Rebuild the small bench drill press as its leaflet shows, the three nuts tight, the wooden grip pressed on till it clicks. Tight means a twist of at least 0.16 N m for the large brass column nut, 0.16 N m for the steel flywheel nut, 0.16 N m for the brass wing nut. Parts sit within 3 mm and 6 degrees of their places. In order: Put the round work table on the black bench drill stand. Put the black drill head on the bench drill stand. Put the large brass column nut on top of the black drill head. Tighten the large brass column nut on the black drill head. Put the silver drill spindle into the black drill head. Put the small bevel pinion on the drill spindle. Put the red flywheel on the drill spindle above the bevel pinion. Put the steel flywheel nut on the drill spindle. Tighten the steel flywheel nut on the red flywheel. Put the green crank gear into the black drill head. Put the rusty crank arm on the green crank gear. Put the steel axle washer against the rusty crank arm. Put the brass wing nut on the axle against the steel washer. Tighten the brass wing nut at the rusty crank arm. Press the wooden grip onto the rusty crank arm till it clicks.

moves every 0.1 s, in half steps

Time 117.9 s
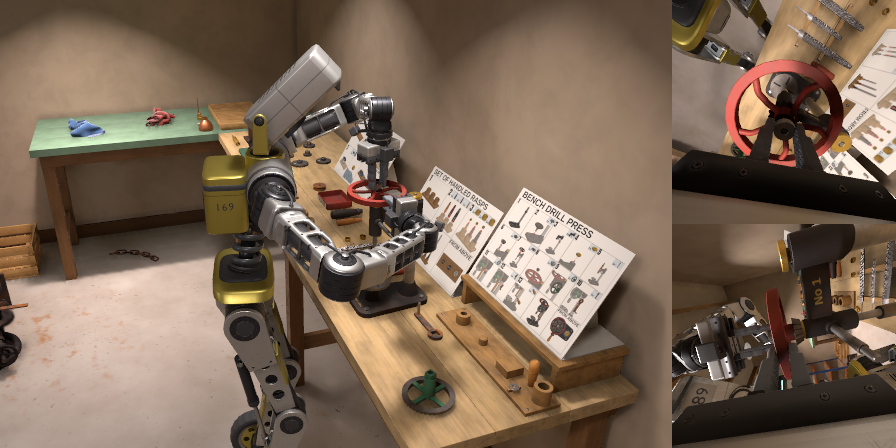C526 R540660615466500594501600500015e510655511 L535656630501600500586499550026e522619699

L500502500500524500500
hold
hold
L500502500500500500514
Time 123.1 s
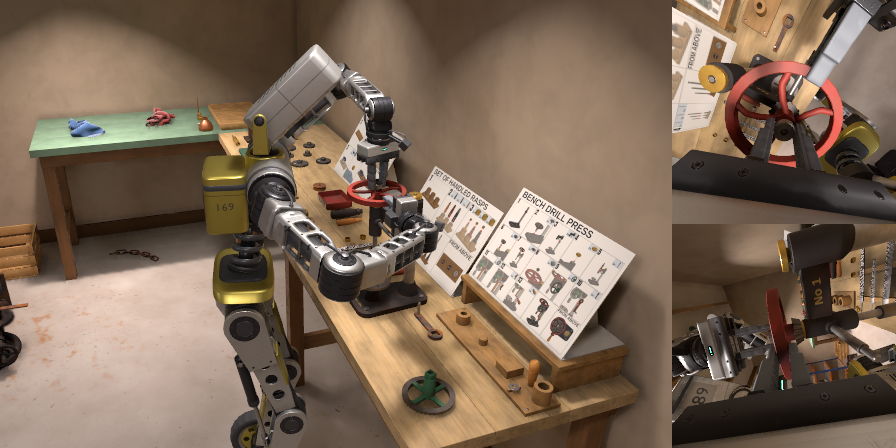C526 R540660615466500594501600500015e510655511 L535656630501600500413501451026e509599698

L500500498500618500500
L500500498500618500500e520532508
L500500498500616500500
L500500498500616500500
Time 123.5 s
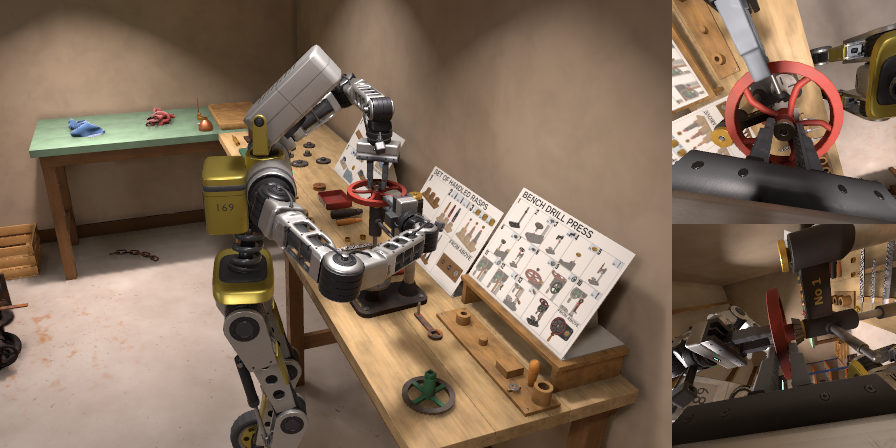C526 R540660615466500594501600500015e510656511 L535656630501600501407500536026e514606699

L500500498498616500500e518528504
L500502498500616500500
L500502498500618500500
L498502498500618500500
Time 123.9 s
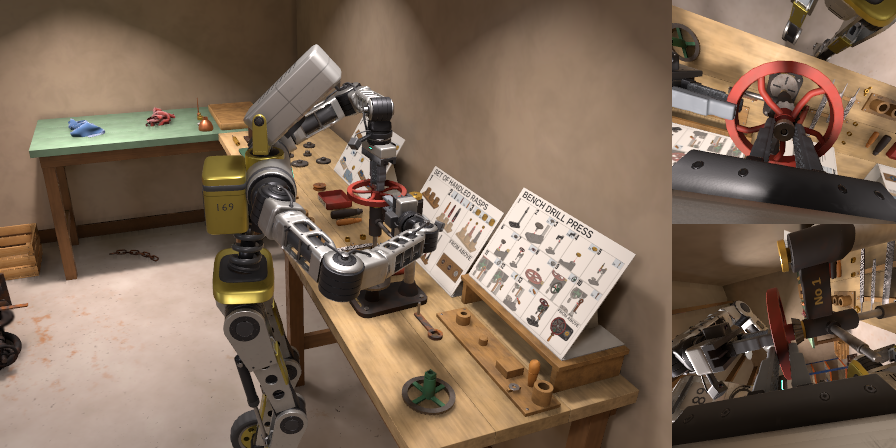C526 R540660615466500594501600500015e510655511 L535656630501600500469500595026e518613700

L498502498500616500500e512526500
L498502498500616502500
L498502498500616502500e504510500
L498502500500610500500e500500502
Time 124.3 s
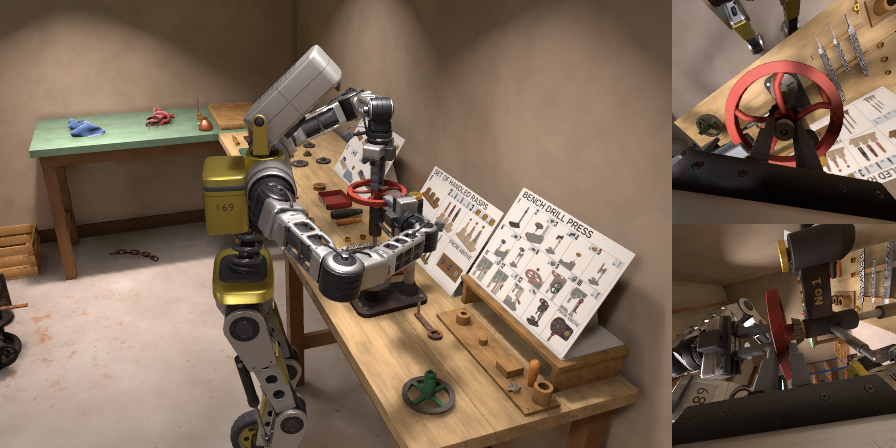C526 R540660615466500594501600500015e510656511 L535656630501600500553499585026e520617699

L498502500500568500500
L500502500500524502500
hold
hold
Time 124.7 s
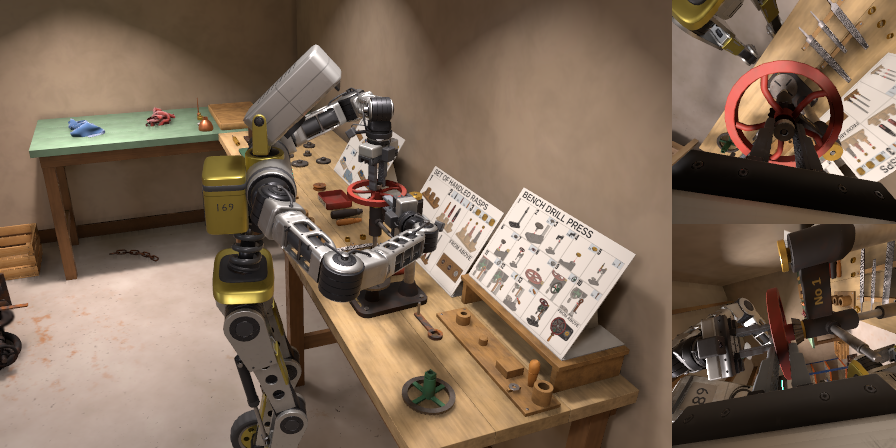C526 R540660615466500594501600500015e510656511 L535656630501600500569499572026e521617699

L500500500500500500515
L498500500500500500513
hold
L500500500
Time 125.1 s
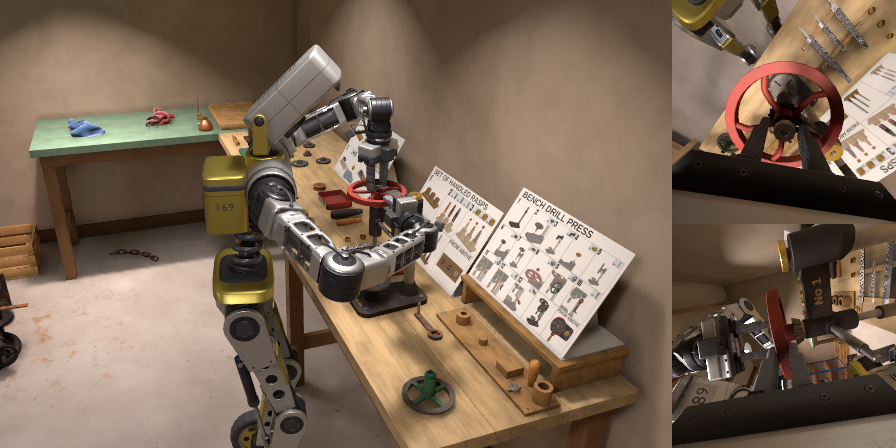C526 R540660615466500594501600500015e510656511 L535656630501600500569499572039e521617699

L502500500500492500500
L500500500500450500500
L500500500498406500500
L500500500498386500500e484470504
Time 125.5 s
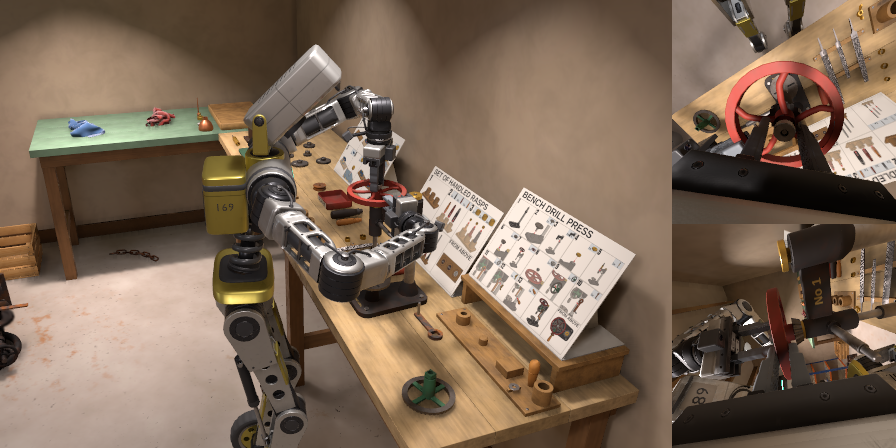C526 R540660615466500594501600500015e510656511 L535657630501600500528500596039e520615700

L500500500500384500500
L500498500500384500500
L500500500498382500500
L500500500498382500500e480466500
